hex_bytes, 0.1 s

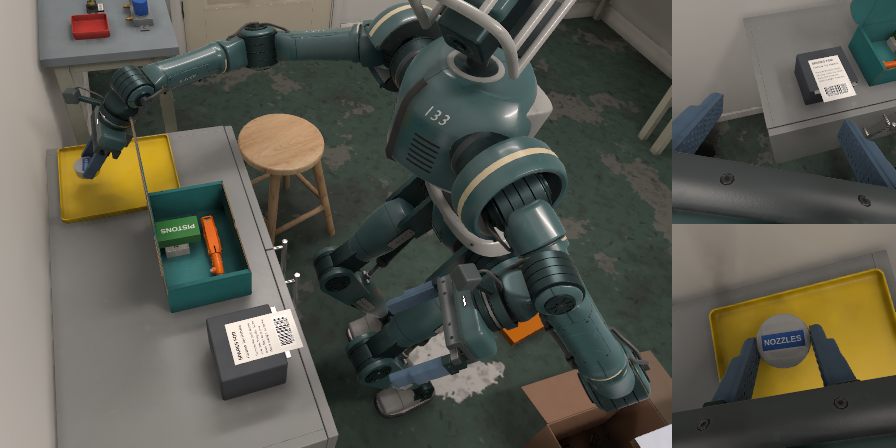R -422 838 839, -52 84 -18, -32 0 95, 48. L 154 649 364, -77 64 -6, 5 15 99, 110. Base. Camera 906, 8 76 65, 99 -11 0

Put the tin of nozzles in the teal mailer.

7FE7FB7F6800800800959800800800800800800000800800800
